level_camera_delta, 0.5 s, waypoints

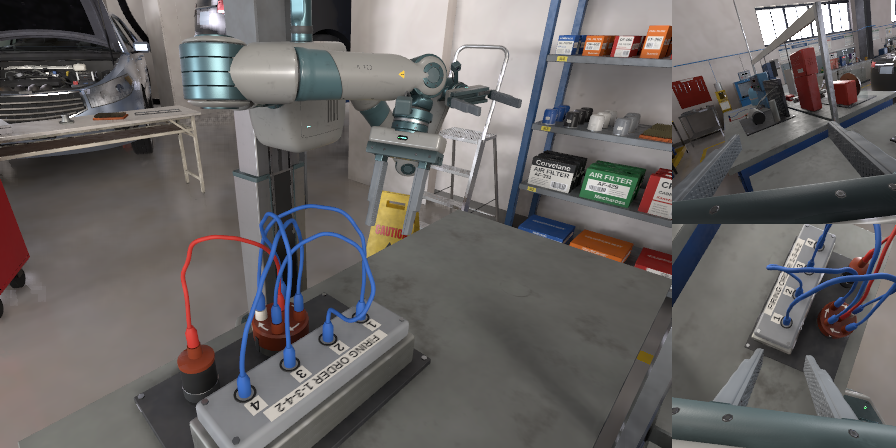R 98 315 654, -19 93 -31, -86 0 52, 60. L 461 195 1172, 35 7 -93, -93 10 -35, 128. Base. Camera 573, 0 44 90, 100 -1 0

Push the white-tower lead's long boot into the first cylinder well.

done
